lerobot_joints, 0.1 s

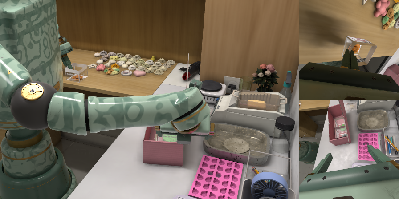R joints 68 35 -60 58 133 -94 -50, 577 -196 214, -3 67 -74, 100 3 -1, 110. L joints -45 7 74 91 105 -99 -150, -37 564 55, 40 -10 -91, 89 -20 41, 2. Torso joints 372. Camera 585 -892 684, -12 87 -47, 99 14 0
{"right_j1.pos": 67.6, "right_j2.pos": 34.7, "right_j3.pos": -60.2, "right_j4.pos": 58.3, "right_j5.pos": 133.2, "right_j6.pos": -93.9, "right_j7.pos": -50.3, "right_grip.pos": 100, "left_j1.pos": -44.6, "left_j2.pos": 6.6, "left_j3.pos": 74.4, "left_j4.pos": 91.0, "left_j5.pos": 104.8, "left_j6.pos": -99.5, "left_j7.pos": -149.6, "left_grip.pos": 2, "t1.pos": 372.4}

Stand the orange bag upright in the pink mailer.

{"right_j1.pos": 67.6, "right_j2.pos": 34.7, "right_j3.pos": -60.2, "right_j4.pos": 58.3, "right_j5.pos": 133.2, "right_j6.pos": -93.9, "right_j7.pos": -50.3, "right_grip.pos": 100, "left_j1.pos": -45.3, "left_j2.pos": 6.3, "left_j3.pos": 74.2, "left_j4.pos": 93.3, "left_j5.pos": 105.5, "left_j6.pos": -99.5, "left_j7.pos": -147.7, "left_grip.pos": 0, "t1.pos": 372.4}
